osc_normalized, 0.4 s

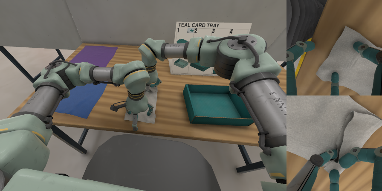R 542 51 816, 3 0 -100, 100 0 3, 12, tips 0 4 145, 16 9 108, -17 10 109. L 364 77 817, -5 -1 -100, 48 88 -3, 89, tips 0 51 147, 45 -26 147, -48 -25 146. Base. Head 9 49. Camera 103 13 1279, 65 10 -75, 15 -99 0

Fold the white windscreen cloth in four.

[0.107, -0.003, 0.002, 0.006, -0.046, 0.001, 0.86, 0.000, -0.022, 0.008, 0.000, 0.000, 0.000, 0.000, 0.000, 0.000, -0.002, 0.000, 0.001, 0.000, 0.000, 0.000, -0.22, 0.000, 0.000, 0.000, 0.000, 0.000, 0.000, 0.016, -0.011, 0.000, 0.000, 0.000, 0.000, 0.000, 0.000]
